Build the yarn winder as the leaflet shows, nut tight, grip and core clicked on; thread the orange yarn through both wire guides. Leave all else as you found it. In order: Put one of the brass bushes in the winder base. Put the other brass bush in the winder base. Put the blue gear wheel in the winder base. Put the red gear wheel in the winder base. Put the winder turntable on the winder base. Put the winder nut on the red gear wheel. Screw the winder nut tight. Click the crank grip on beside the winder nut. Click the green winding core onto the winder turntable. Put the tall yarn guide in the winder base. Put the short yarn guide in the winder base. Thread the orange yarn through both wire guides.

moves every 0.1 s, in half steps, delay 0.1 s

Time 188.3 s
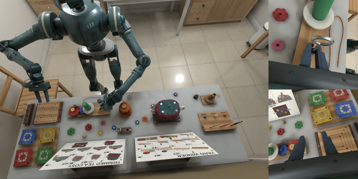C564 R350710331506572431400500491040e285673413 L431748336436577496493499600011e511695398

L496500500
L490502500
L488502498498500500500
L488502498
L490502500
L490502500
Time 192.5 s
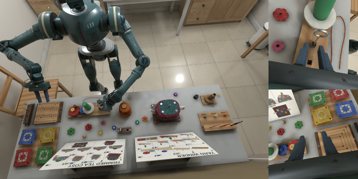C564 R351710331506572431400500491040e285673413 L432747335436577494491500600024e512695398

L520474486500476498500
L522480484500468498500
L530482484500464498500
L538490486500464498500
L542496490500464498500
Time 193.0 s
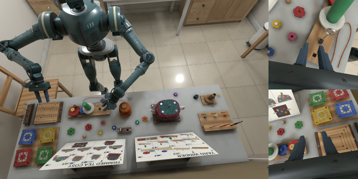C564 R350710331506572431400500491040e285673413 L440741331442578476463501593024e519691402

L540502494502464498500
L536502494502464500500
L528500490502464500500
L520500486502464498500
L518500482502464498500
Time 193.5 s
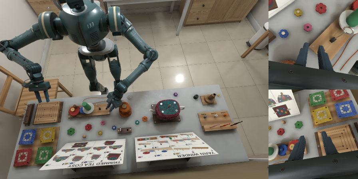C564 R351710331506572431400500491040e285673413 L449742328454579460434500575024e524690407

L520500480502464500500
L524500474502462500500
L526502470504462500500
L528502464504464498500
L528500458502464498500
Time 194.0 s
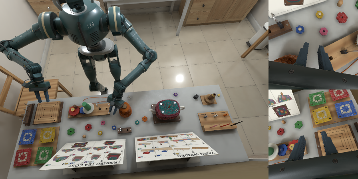C564 R350710331506572431400500491040e285673413 L455742321471581449412499548024e521692405

L532500454502464500500
L534500450502464500500e476496474
L536500444502464498500
L536500444502464498500
L534502450502464500500
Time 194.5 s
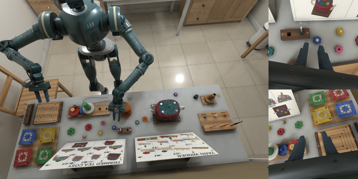C564 R350710331506572431400500491040e285673413 L464742306491582444401500516024e514692398

L530500456502464500500
L522500464502470498500
L516500474502476498500
L510500486500486500500
hold
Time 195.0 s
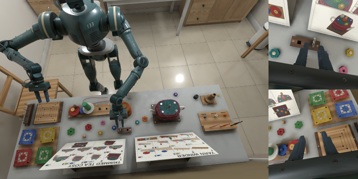C564 R350710331506572431400500491040e285673413 L470742298505583444400500491024e506691393

hold
hold
L500520494
L498540486
L498548484500502500500
L498544484
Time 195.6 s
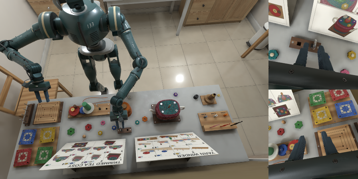C564 R351710331506572431400500491040e285673413 L470747296505583444400500491024e503693392

L500540486
L500530490
L500516494
hold
hold
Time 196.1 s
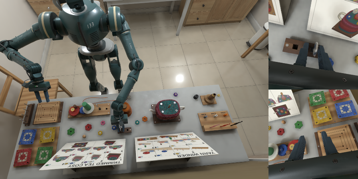C564 R350710331506572431400500491040e285673413 L470755293505583444400500492024e498695391

L500500500500500500476
hold
hold
hold
L500496500
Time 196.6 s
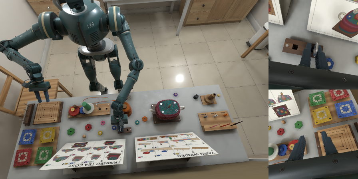C564 R350710331506572431400500491040e285673413 L470755293505583444400500492011e498695391

L500488500
L500476500
L500470500
L500468500
L500460500
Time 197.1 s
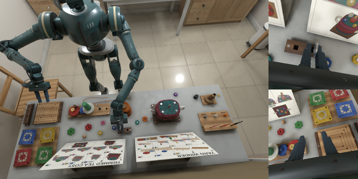C564 R350710331506572431400500491040e285673413 L470750293505583444400500492011e501693390

L500454500
L500468500
L500490500
hold
hold
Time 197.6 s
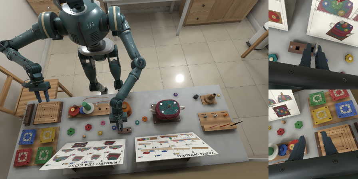C564 R350710331506572431400500491040e285673413 L470743293505583444400500492011e502691390

L486498520
L472498542
L460502562
L450502576
L446504584
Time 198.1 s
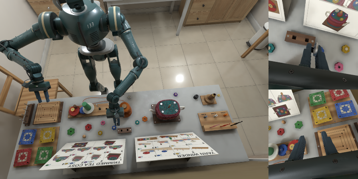C564 R351710331506572431400500491040e285673413 L461743306505583444400500492011e507694395

L444506584
L444510586
L444512586
L444516584502500500500
L446518578
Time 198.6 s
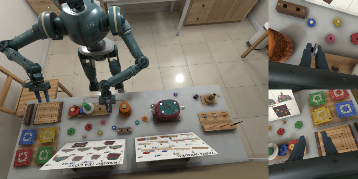C564 R350710331506572431400500491040e285673413 L446745329504583444400500492011e508700400

L454518568e486518506
L466514550
L482506526
L494502510
hold
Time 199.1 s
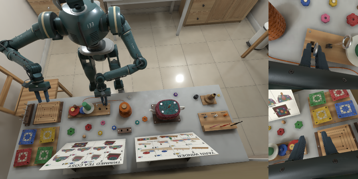C564 R350710331506572431400500491040e285673413 L439748341504583445400500492011e506704401

hold
L500500498
L502502494500498498500
L502502490
L502502488500500500500
L502500488
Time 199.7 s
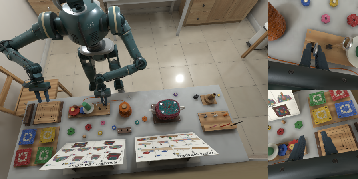C564 R350710331506572431400500491040e285673413 L439748339505583445400501491011e505704400

L500500488
L500502488
L502504490
L502506492
L500508492
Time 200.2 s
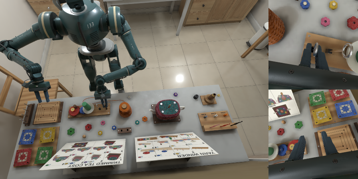C564 R350710331506572431400500491040e285673413 L439749336505583445400500491011e504703400

L500508492
L500508494
L500506496504500496500
L500506498508500492500
L500506498508500494500
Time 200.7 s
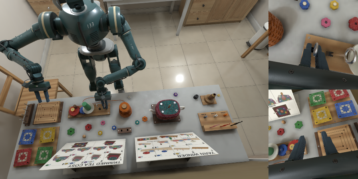C564 R351710331506572431400500491040e285673413 L439751335507584447400503491011e502703398

L500508500
L498508500
L498506498498500500500
L500504498496500504500
L502502500492500508500
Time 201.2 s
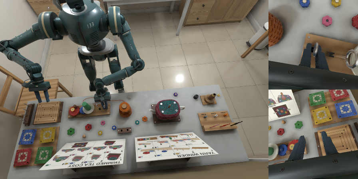C564 R351710331506572431400500491040e285673413 L439753334508585448400504491011e502704399

L502502502492500506500
L502500502
L502502502
L500506500
L500510500
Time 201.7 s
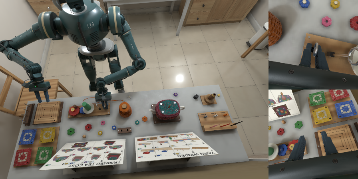C564 R350710331506572431400500491040e285673413 L440753335505583445400500491011e503705400

L500510500
L500510500
L500512500
L500510500
hold
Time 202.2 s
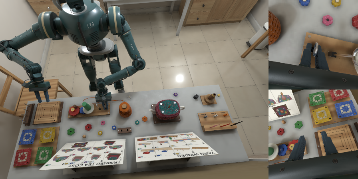C564 R350710332506572431400500491040e285673413 L439755335505583444400500491011e503705401

hold
R510506502500506492510 L500506500
R520512508498512484500 L500502498500498498513
R526516512498518476500
R530520514498522472500 L500498502500500500500
